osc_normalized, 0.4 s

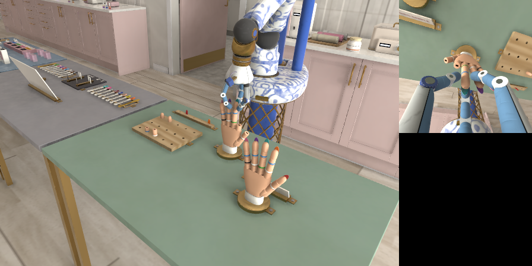R 543 -6 205, -2 -5 -100, -59 -81 5, 23, tips 0 -19 146, 17 10 147, -17 10 146. Base. Camera 1477 210 622, -82 -31 -49, -36 93 2

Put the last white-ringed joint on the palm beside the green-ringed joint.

[0.002, 0.008, 0.162, 0.000, 0.000, 0.000, 0.67, 0.000, 0.000, 0.000, 0.000, 0.000, 0.000, 0.000, 0.000, 0.000, 0.000, 0.000, 0.000]
